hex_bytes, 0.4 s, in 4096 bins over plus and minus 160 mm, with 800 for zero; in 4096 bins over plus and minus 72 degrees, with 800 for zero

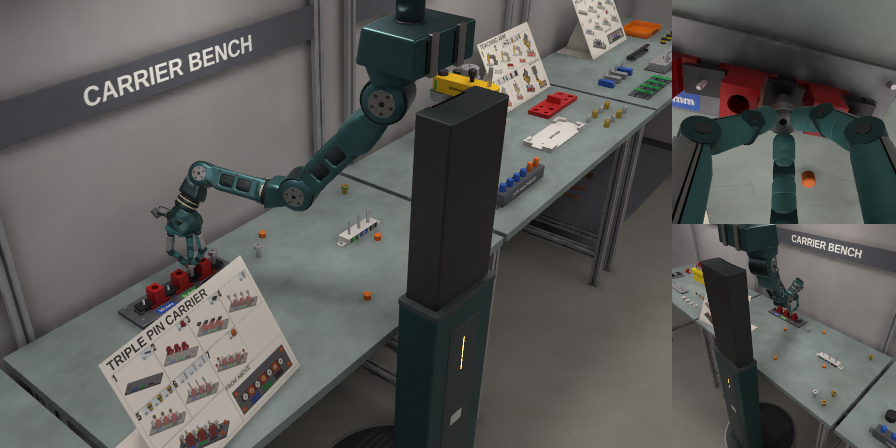R -404 1088 1622, 1 100 0, 83 0 55, 13, tips 0 -15 152, 13 7 152, -13 8 152. Base. Camera 1174, -1 52 85, 100 1 0

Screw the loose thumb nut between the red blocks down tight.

7F97FF7A18097FDA5DE5780080080080280A80D800800800800800800
